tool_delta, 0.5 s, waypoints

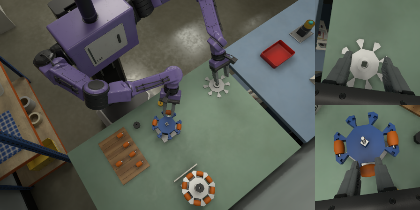R 23 1012 363, -8 86 -50, -99 0 16, 29. L 307 1028 558, 26 86 -43, -85 0 -53, 57. Base. Camera 1133, -3 93 37, 100 3 0

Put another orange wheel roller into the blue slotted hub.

R494499507498500502489 L500500500 B500500500
